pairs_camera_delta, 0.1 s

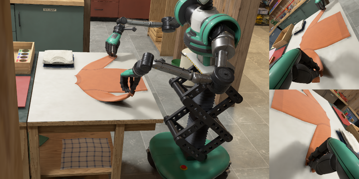R -132 -219 2244, -10 90 42, -42 35 -84, 0, tips 15 38 124, 22 50 126, 4 49 125, -12 47 122, -28 49 110. L -16 1 1660, -11 86 49, 56 46 -68, 0, tips 15 -40 125, 22 -51 126, 3 -50 125, -12 -47 122, -28 -49 110. Base. Camera 855, 9 -89 -46

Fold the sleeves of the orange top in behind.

R: position x=+0 y=+2 z=+1 rotation rx=+0.0 ry=+0.0 rz=-0.1 thumb thumb_x=+4 thumb_y=+32 thumb_z=-16 index index_x=-4 index_y=-20 index_z=-10 middle middle_x=+1 middle_y=-8 middle_z=-4 ring ring_x=+0 ring_y=+0 ring_z=+0 little little_x=+0 little_y=+0 little_z=+0 | L: position x=-2 y=-28 z=+7 rotation rx=+0.2 ry=+3.1 rz=+1.7 grip=+1 thumb thumb_x=+5 thumb_y=-34 thumb_z=-17 index index_x=-4 index_y=+20 index_z=-9 middle middle_x=+2 middle_y=+9 middle_z=-5 ring ring_x=+0 ring_y=-1 ring_z=+0 little little_x=+0 little_y=+0 little_z=+0
